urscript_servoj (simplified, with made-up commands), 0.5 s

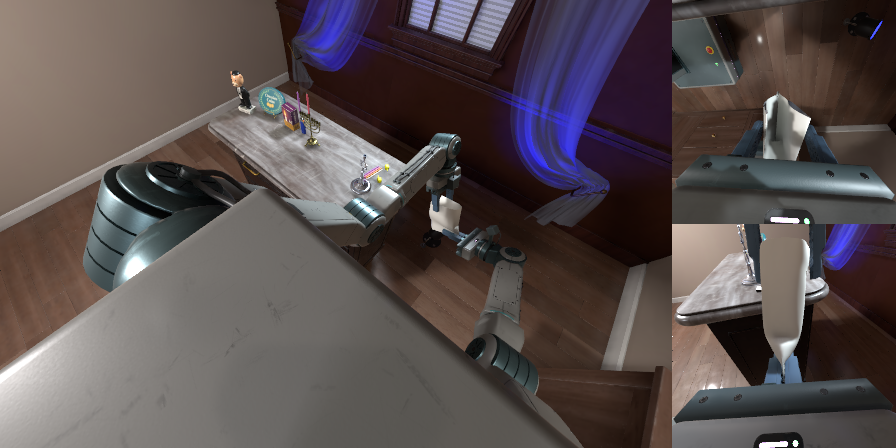R joints 32 -6 41 64 -70 -100, 679 24 875, 16 89 -42, 99 -17 0, 2. L joints 42 -5 55 21 -99 86, 705 94 959, -8 -42 -91, 98 -18 0, 59. Torso joints 920. Camera 105 46 1614, 37 35 -86, 68 -73 0
right: servoj([0.5656, -0.1123, 0.7122, 1.1095, -1.2178, -1.7415])
right: rq_move(250)
left: servoj([0.7318, -0.0936, 0.9517, 0.3685, -1.7236, 1.5039])
left: rq_move(118)
set_torso([0.920])

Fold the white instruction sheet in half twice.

right: servoj([0.5661, -0.1122, 0.7113, 1.1097, -1.2176, -1.7419])
right: rq_move(245)
left: servoj([0.6948, -0.0856, 1.0136, 0.3739, -1.7509, 1.5072])
left: rq_move(159)
